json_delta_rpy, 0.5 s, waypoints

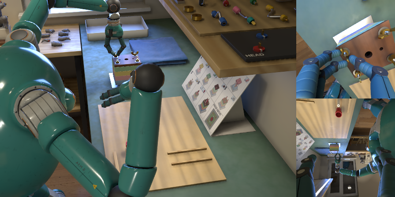R 302 -243 332, 8 76 -64, -100 10 -1, 126, tips 0 -75 146, 12 74 147, -12 74 147. L 510 464 145, 0 0 -100, 70 -72 0, 9, tips 0 16 144, 12 -19 147, -12 -3 141. Base. Camera -23 -1096 877, 35 78 -52, 91 -42 0

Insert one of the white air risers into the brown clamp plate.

{"right": {"position": {"x": -0.2, "y": -0.1, "z": 0.1}, "thumb": {"thumb_x": 0.0, "thumb_y": 0.1, "thumb_z": 0.0}, "index": {"index_x": 0.0, "index_y": -0.1, "index_z": 0.0}, "middle": {"middle_x": 0.0, "middle_y": -0.1, "middle_z": 0.0}}, "left": {"position": {"x": -2.4, "y": -10.6, "z": 21.1}, "rotation": {"roll": 0.0, "pitch": 0.0, "yaw": -0.9}, "grip": 0.14, "thumb": {"thumb_x": 0.0, "thumb_y": 1.4, "thumb_z": 0.9}, "index": {"index_x": 0.0, "index_y": 1.8, "index_z": -0.5}, "middle": {"middle_x": 0.0, "middle_y": -13.0, "middle_z": 5.7}}}
